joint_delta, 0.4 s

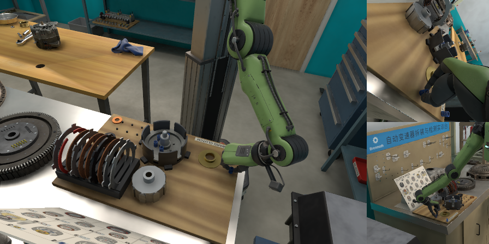R joints 27 14 33 -101 129, 360 -328 42, -18 29 -94, -84 -54 -1, 1, tips 16 36 124, 16 60 125, 6 44 72, -10 40 65. Torso joints 925. Base. Camera 607 -744 617, -58 48 -66, 59 81 7

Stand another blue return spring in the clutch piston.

R371512816388490499t501508497i501493498m500500496r500500496 B500500500
